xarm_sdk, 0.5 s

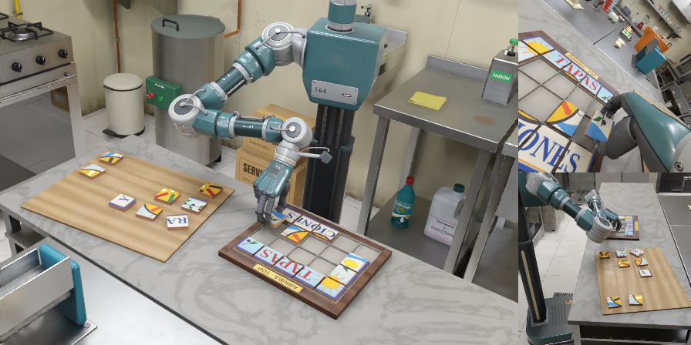R 432 -39 55, 1 0 -100, 96 -27 1, 49, tips 15 15 125, 24 79 126, 7 79 125, -10 42 56, -22 42 51. Base. Camera 1572 273 897, -82 -26 -52, -34 94 6
arm.set_servo_cartesian([432.2, -38.7, 54.7, 179.2, -0.2, 74.4])
arm.set_gripper_position(436)
arm.move_thumb(15.1, 14.6, 124.6)
arm.move_index(23.7, 78.7, 125.7)
arm.move_middle(6.7, 79.1, 125.1)
arm.move_ring(-10.1, 42.4, 55.8)
arm.move_little(-22.1, 42.3, 50.9)
base.move(0.0, 0.0, 0.0)

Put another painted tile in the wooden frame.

arm.set_servo_cartesian([430.1, -29.1, 46.6, 179.4, -0.3, 74.2])
arm.set_gripper_position(308)
arm.move_thumb(16.1, 29.2, 123.0)
arm.move_index(22.8, 70.8, 124.5)
arm.move_middle(6.4, 72.5, 123.8)
arm.move_ring(-10.2, 42.6, 55.7)
arm.move_little(-21.6, 41.9, 51.1)
